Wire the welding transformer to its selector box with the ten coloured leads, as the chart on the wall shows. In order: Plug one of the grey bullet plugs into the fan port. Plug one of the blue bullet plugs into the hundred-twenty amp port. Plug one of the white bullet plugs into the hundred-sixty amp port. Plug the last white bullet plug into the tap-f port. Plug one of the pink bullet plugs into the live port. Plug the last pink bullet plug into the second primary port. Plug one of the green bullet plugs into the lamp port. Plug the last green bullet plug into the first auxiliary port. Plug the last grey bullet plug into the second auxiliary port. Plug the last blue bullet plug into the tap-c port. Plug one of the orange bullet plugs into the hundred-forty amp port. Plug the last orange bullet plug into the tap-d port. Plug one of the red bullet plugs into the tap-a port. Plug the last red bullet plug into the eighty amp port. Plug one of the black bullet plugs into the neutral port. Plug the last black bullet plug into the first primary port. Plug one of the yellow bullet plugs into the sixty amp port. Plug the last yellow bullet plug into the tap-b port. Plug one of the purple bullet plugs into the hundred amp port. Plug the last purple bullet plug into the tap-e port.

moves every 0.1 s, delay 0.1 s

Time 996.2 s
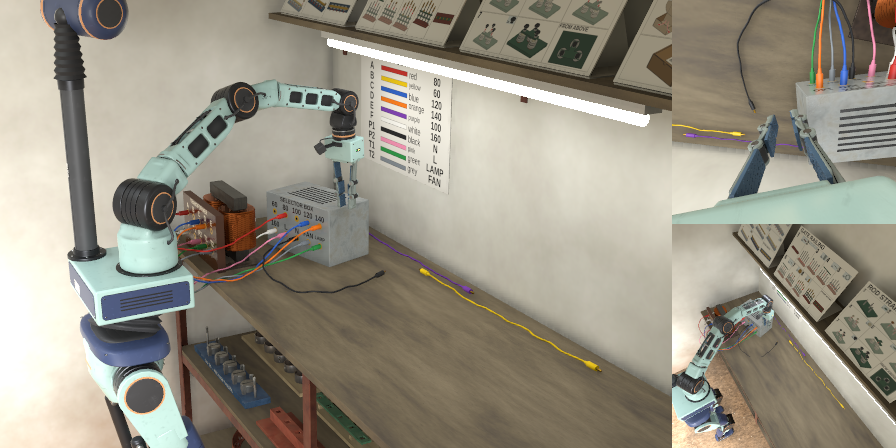C518 R511689878504600505420500560025e443609818

R538545482501495499500e525532498
R533547484501496499500e522533498
R525543489e519531496
R518537492500498499500
R510526496
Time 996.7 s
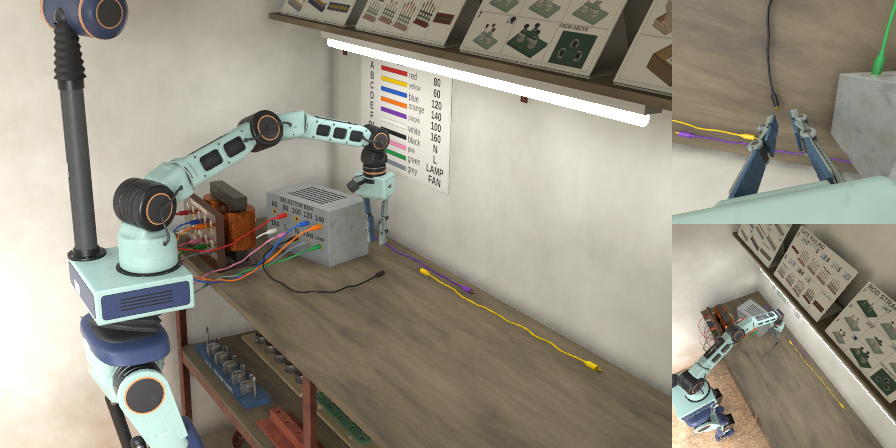C518 R527710870504600507416499554025e454623816

R504516500
R501507501
R500503500
R500501500
hold
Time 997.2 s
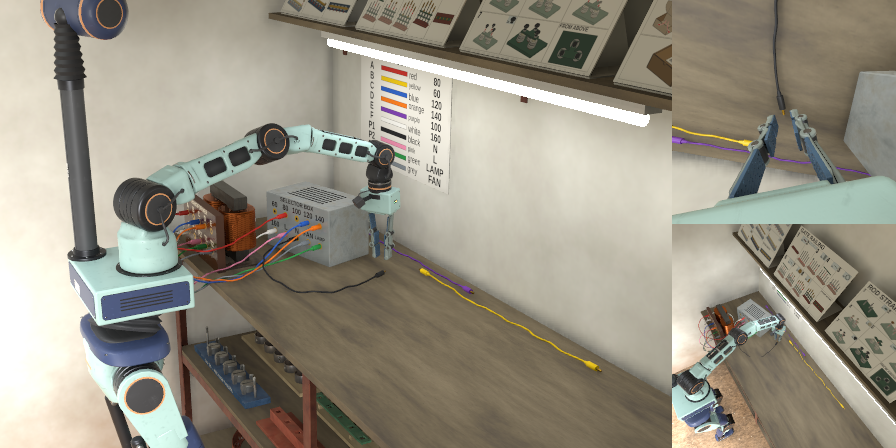C518 R530719869504600507415500553025e457630816

hold
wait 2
R499503498501501500500
R497507496501502500500
R495513492500503500500
R495519491500504499500
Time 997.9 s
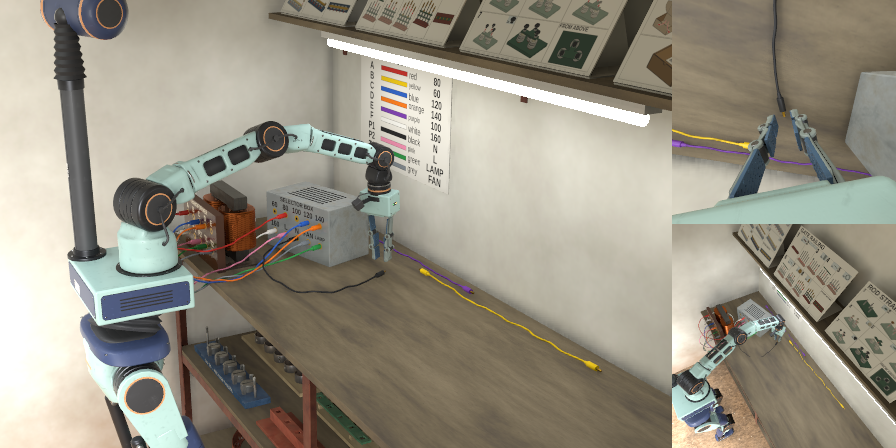C518 R530720869504600507416500554025e456628816

R496522493
R498520497500502500500
R500516500
R501511501
R500505501
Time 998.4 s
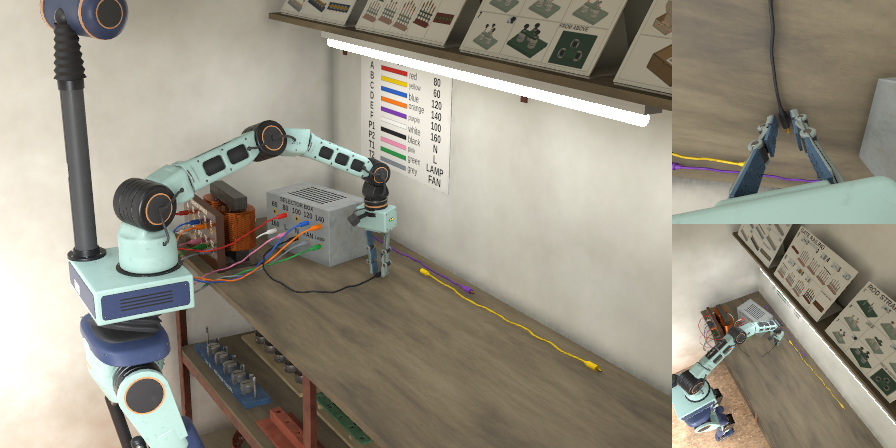C518 R528730866505600507419500558025e455628817

R500502500
hold
R500502500500500500475
hold
hold
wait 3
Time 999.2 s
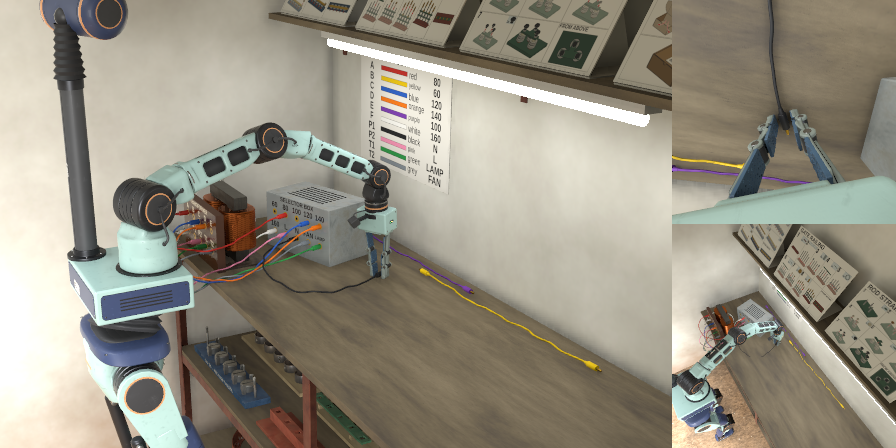C518 R528731866505600507419500558024e456629817

hold
hold
hold
hold
R499495497500501500500
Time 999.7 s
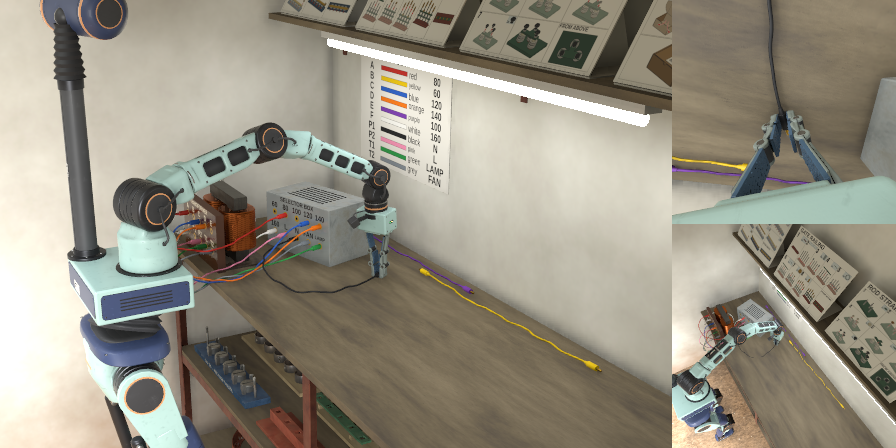C518 R528731866505600507419500558012e456629817

R496487494500502500500
R493471491501503500500
R489460487500505500500
R484449482499507500500
R479445479499508501500
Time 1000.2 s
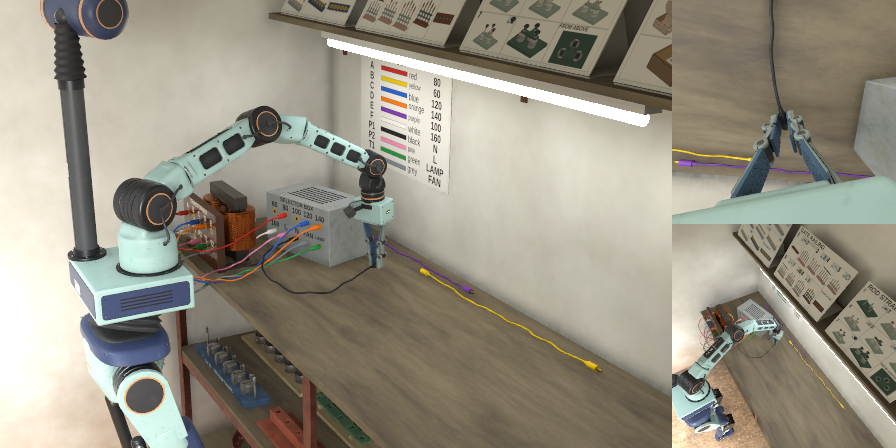C518 R525721862506600508422500562012e451616815

R472445478499510501500e467449490
R464450477499512501500e460451489
R454458478499514501500e455453486
R449466479499515501500e455458483
R444470480499516502500e453461480
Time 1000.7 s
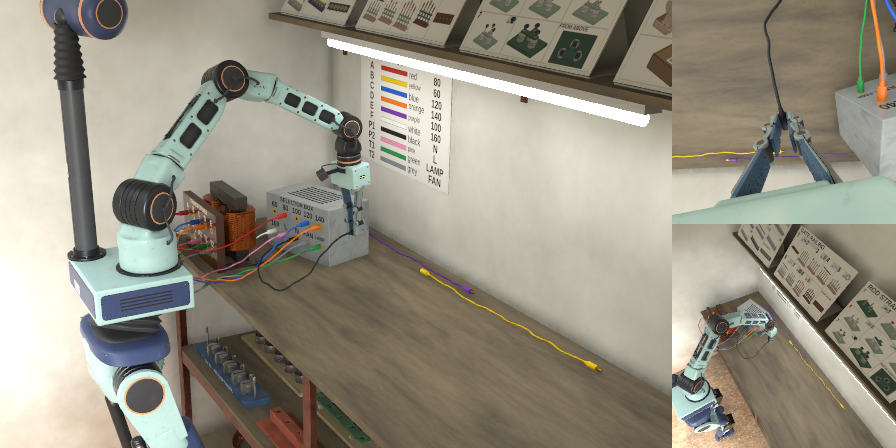C518 R506692849508599506438500579012e427583806

R442474481499516502500
R439478483498516502500
R438483486498514502500
R436490491499512502500
R434496496499509502500
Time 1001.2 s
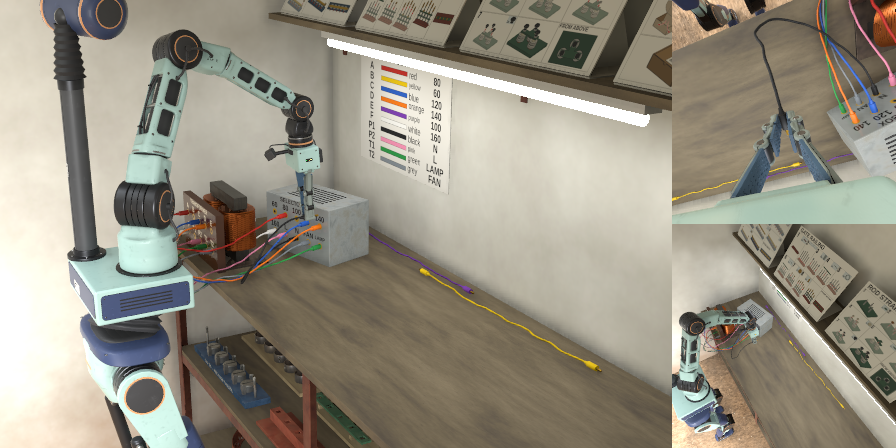C518 R473680839508600504462499592012e404567789

R435504503499506501500
R435510508499504501500
R435515511
R438517513
R438518517
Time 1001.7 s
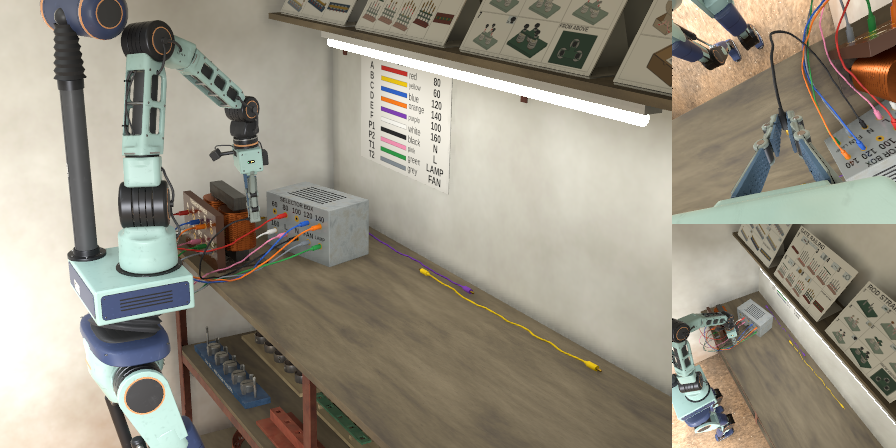C518 R438684842507600502470500595012e394563780

R440517521500499502500
R445515529500498501500e490506518
R451513537500498501500
R457510547500497501500
R463507554501495500500
